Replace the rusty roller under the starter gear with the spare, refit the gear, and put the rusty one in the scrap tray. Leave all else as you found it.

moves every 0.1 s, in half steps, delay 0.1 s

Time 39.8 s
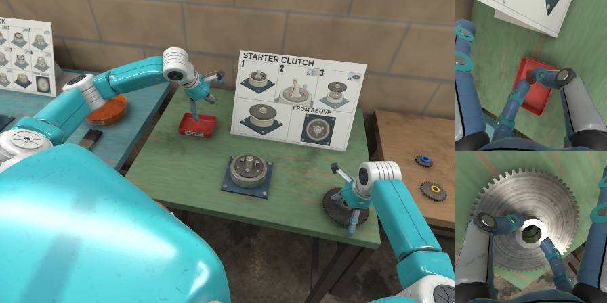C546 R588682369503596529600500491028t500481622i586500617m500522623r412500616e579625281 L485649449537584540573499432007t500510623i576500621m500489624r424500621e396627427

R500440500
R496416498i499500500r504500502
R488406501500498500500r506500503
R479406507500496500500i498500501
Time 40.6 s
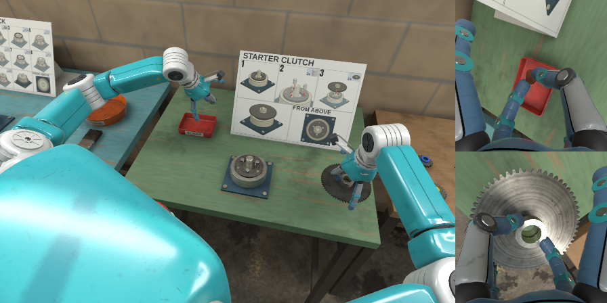C546 R579655373501596529600500497028t500481622i580500620m500522623r422500621e579613285 L485649449537584540574500432007t500510623i576500621m500489624r424500621e396627427

R407488539500480500500e482494551
R405490538500480500500i497500501e478500554
R403492539500480500500r501500500e474500558
R403492539502480501500e471500555
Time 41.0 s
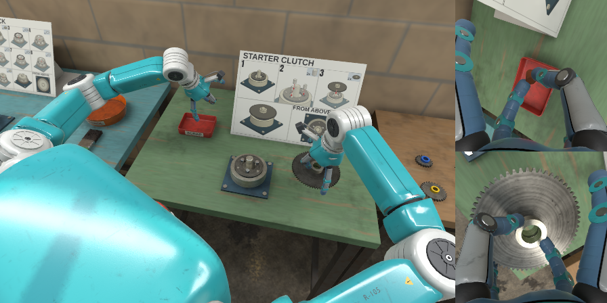C546 R559653382497596529599500512028t500481622i576500621m500522623r424500622e575613296 L485649449537584540574500432007t500510623i576500621m500489624r424500621e396627427

R405492538502480501500e466498559
R407492539500480500500e462498559
R405494540500480500500e457498561
R406492541502480501500e454496558
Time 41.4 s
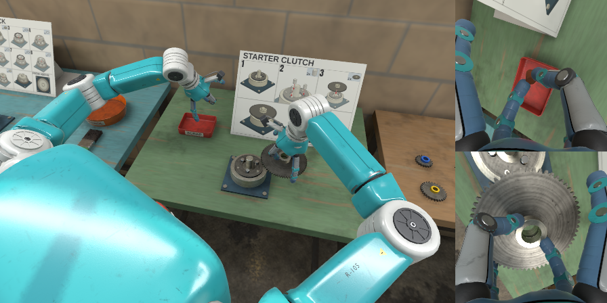C546 R535653393491596527596500529028t500481622i576500622m500522623r425500622e565612313 L485649449537584540574500432007t500510623i576500621m500489624r424500621e396627427

R414498534500482500500
R429502527501484498500
R456510516
R482514505502496501500
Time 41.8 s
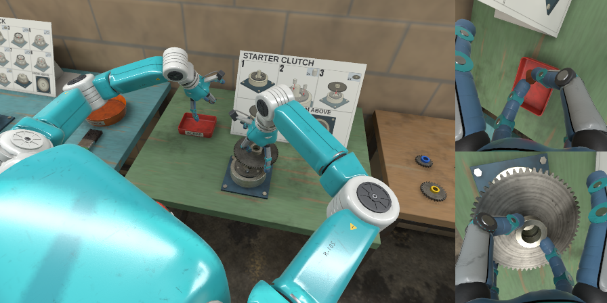C546 R518655400488596526591500541028t500481622i576500622m500522623r425500622e556613322 L485649449537584540574499432007t500510623i576500621m500489624r424500621e396627427

R496508498
hold
hold
hold
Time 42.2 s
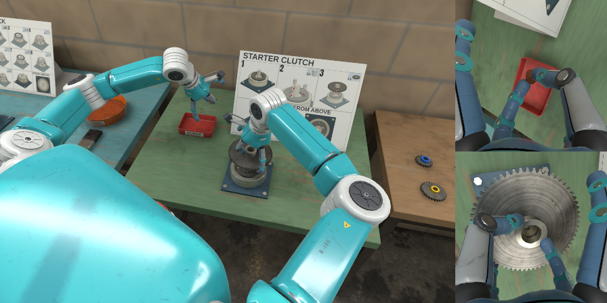C546 R517657401488596527591500542028t500481622i576500622m500522623r425500622e556614322 L485649449537584540574500432007t500510623i576500621m500489624r424500621e396627427

R497496496
R497500496
R497502496
R497502496
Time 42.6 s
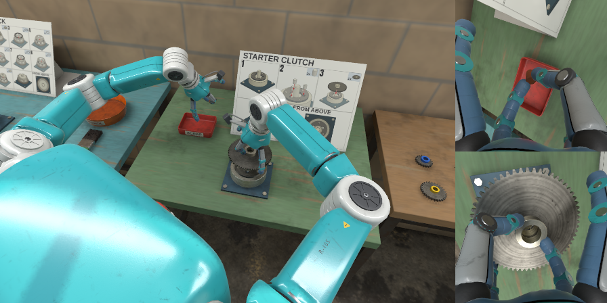C546 R517658400487596527591500542028t500481622i576500622m500522623r425500622e556615322 L485649449537584540574499432007t500510623i576500621m500489624r424500621e396627427

R499504497
R498504499
R498504499
R499502497
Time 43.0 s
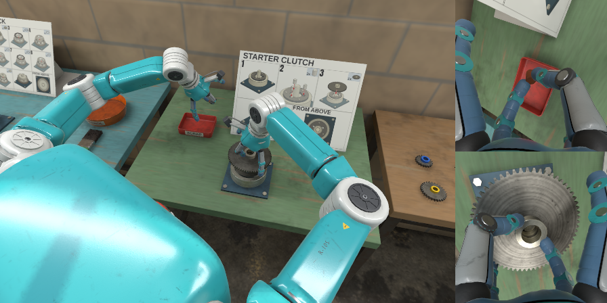C546 R517660400487596526591500542028t500481622i576500622m500522623r425500622e556616322 L485649449537584540574499432007t500510623i576500621m500489624r424500621e396627427

R499502497
R497504496
R497504496
R499504497
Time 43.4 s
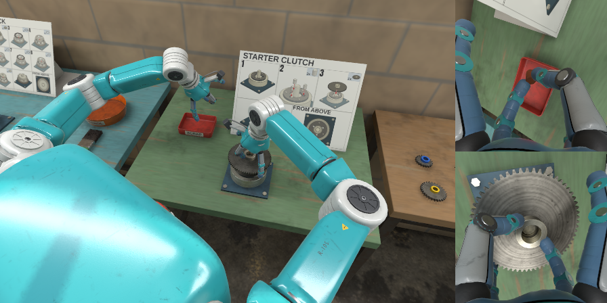C546 R517663400488596527591500542028t500481622i576500622m500522623r425500622e556618322 L485649449537584540574499432007t500510623i576500621m500489624r424500621e396627427

R499504497
R499504497
R498502499 Lt500492496m500513493
R498502499
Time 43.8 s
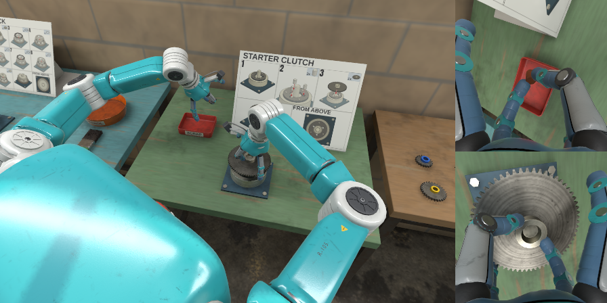C546 R517665400487596527591500542028t500481622i576500622m500522623r425500622e556619322 L485649449537584540574499432007t500510623i576500621m500489624r424500621e396627427

R499504497
R497504496
R497502496
R499500497
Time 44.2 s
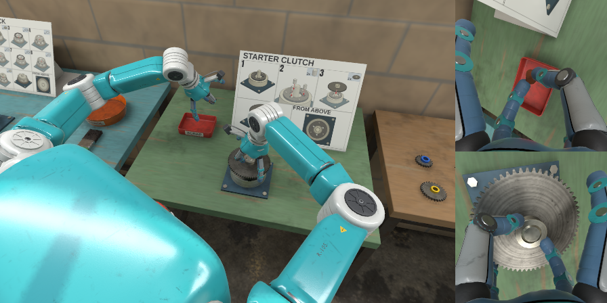C546 R517668400488596527591500542028t500481622i576500622m500522623r425500622e556620322 L485649449537584540574499432007t500510623i576500621m500489624r424500621e396627427

R499500497
R499498497
R499496497
hold
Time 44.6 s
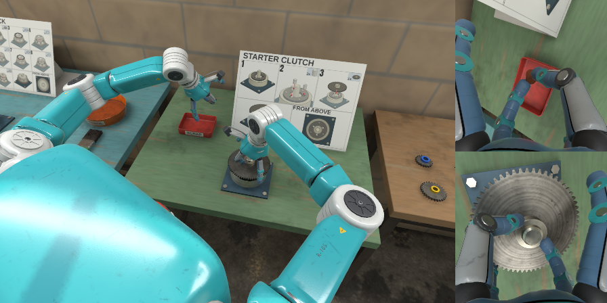C546 R517669400487596527591500542028t500481622i576500622m500522623r425500622e556621322 L485649449537584540574499432007t500510623i576500621m500489624r424500621e396627427

hold
R498500499t500515493m500476488 L495502502496500503500
Rt500501500m500499500 L490508506492500507500
R499500497t500499500m500501500 L482518514486500515500
Rt500498500m500502500 L476528522479500521500
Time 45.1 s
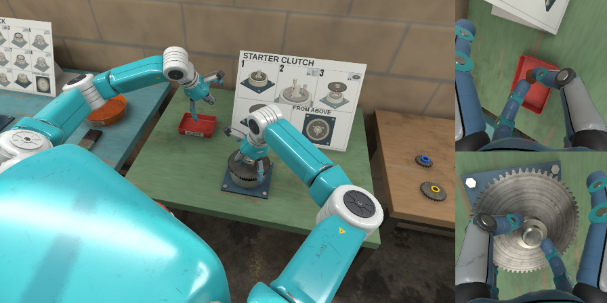C546 R517669400488596527591500542031t500479623i576500622m500524623r425500622e556621322 L483651450533587536574500432007t500510623i576500621m500489624r424500621e396626427

Rt500497499m500503499 L472532524475500523500
R498498499t500491500i506500497m500507500r494500497 L471534523475500523500
R499486497t500490500i513500493m500510500r489500494 L471534523475500523500
R499470497i514500492m500511500r485500491 L471534523475500523500
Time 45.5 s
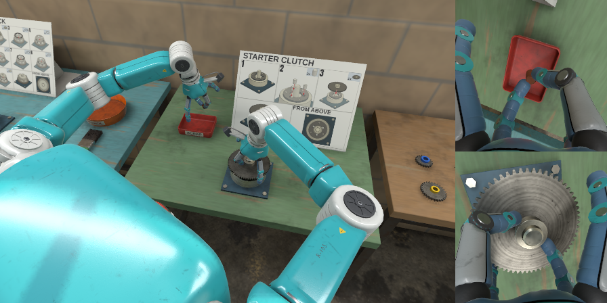C546 R517669400488596527591500542038t500475623i576500621m500526623r424500621e556621322 L478658454519596521574500432007t500510623i576500621m500489624r424500621e399625427

R499446493501500498500i513500491m500504500r487500492 L472542522475500523500
R495432482504502495500i509500493r490500493e512460493 L475546519479500521500
R491438455515502492500i506500495m500498500r494500495e536462468 L485540513488500512500
R484450428525504485500i504500497r496500497e549474450 L494528504496500505500
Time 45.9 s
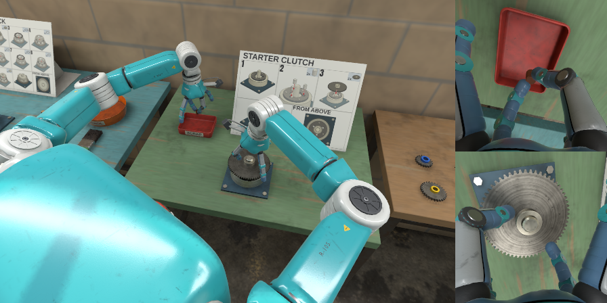C546 R516659399489595528591498541053t500468623i592500612m500534623r408500612e558616321 L471668459502600502574500432007t500510623i576500621m500489624r424500621e405625426

R482462413528504485500 L496514498
R483470421525504485500 L499500497
R487480440520502487500
R492486462511500492500
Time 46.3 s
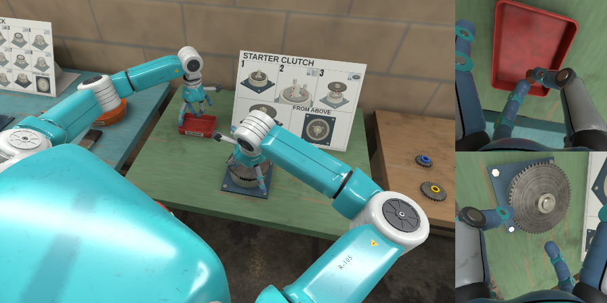C546 R513650381502588548591479536052t500468623i596500608m500533623r404500609e568611309 L471672459500600500574500432007t500510623i576500621m500489624r424500621e406627426

R495492482504500497500
hold
R499498497500500500500
hold
L498498499
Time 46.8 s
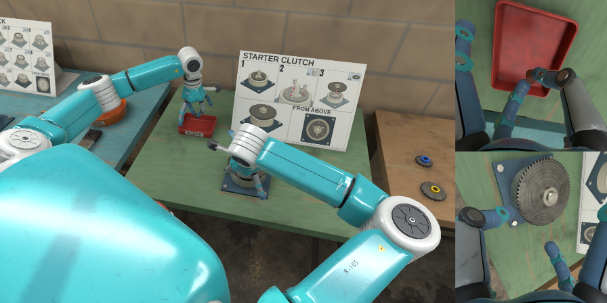C546 R513649378504586551591475535052t500468623i596500609m500533623r404500609e569611308 L471672460500600500574500432007t500510623i576500621m500489624r424500621e406627426

R498496499 L499506502
L498516504
L500528504
L500538504
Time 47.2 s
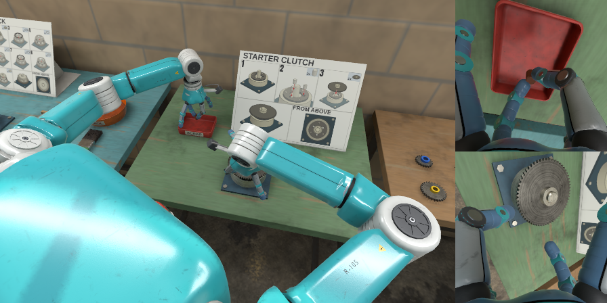C546 R513649378504586551590475535052t500468623i596500609m500533623r404500609e569611308 L471675460500600500574500432007t500510623i576500621m500489624r424500621e407628426

L499538502
L499534502
L500524500
L499514497
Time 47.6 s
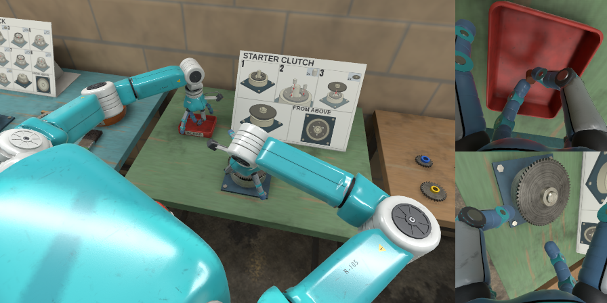C546 R513649378504586551590475535052t500468623i596500609m500533623r404500609e569611308 L471684461500600500574500432007t500510623i576500621m500489624r424500621e408631425

hold
L498500499
hold
hold
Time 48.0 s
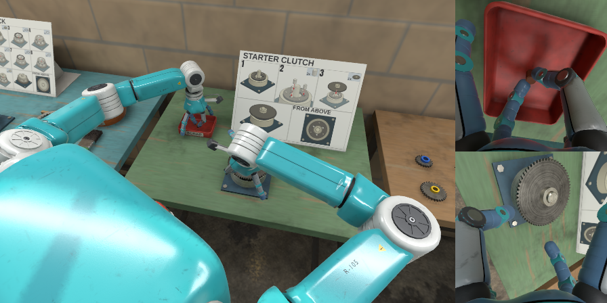C546 R513649378504586551590475535052t500468623i596500609m500533623r404500609e569611308 L471685461500600500574500432007t500510623i576500621m500489624r424500621e408632424

Lt500494497m500510495
L499500497t500498499m500503499
Lt500501500m500499500
Lt500502500m500498500
Lt500503500m500497500
L498496499t500504500m500496500
L498482499t500511500i509500495m500489500r491500495
